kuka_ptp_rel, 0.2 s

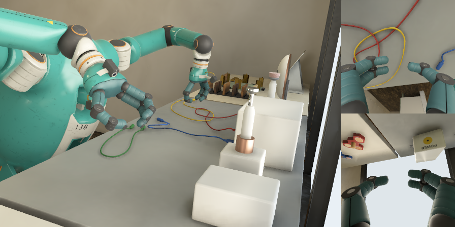R joints 79 117 -40 140 57 -67 -4, 510 -381 1003, 78 -25 -57, 30 95 1, 37, tips 0 -28 129, 12 27 130, -12 27 130. L joints 105 105 -70 125 104 -95 115, 383 369 895, -10 12 -99, -36 -93 -7, 36, tips 0 27 130, 12 -26 130, -12 -26 131. Torso joints 360. Base. Camera 790 -924 1189, -35 90 -25, 92 38 8

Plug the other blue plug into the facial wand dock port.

R: PTP_REL {A1 -0.06, A2 0.57, A3 -0.28, A4 0.05, A5 -0.01, A6 0.68, A7 0.13}
R: GRIP(36.6)
L: PTP_REL {A1 0.13, A2 -0.07, A3 0.10, A4 0.23, A5 0.06, A6 -0.15, A7 0.34}
L: GRIP(36.6)
SET_base({forward -7.3, left -10.5, turn_left 0.00})
